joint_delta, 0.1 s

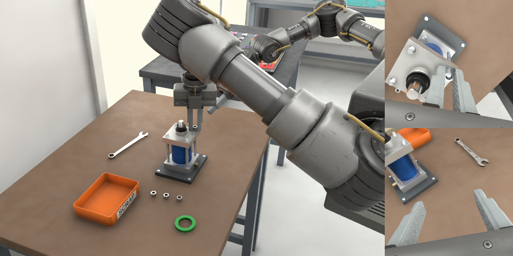R joints 98 35 -118 96 -7 15 -94, 616 -61 101, 22 83 -50, 97 -26 0, 70. L joints 119 10 -115 95 -68 27 -57, 529 94 130, 0 0 -100, -78 -62 0, 12. Torso joints 638. Base. Camera -3 776 658, 53 -67 -53, -78 -62 0

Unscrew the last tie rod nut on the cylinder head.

R499501500500501500499500 L485504524493474490796488 B500500500
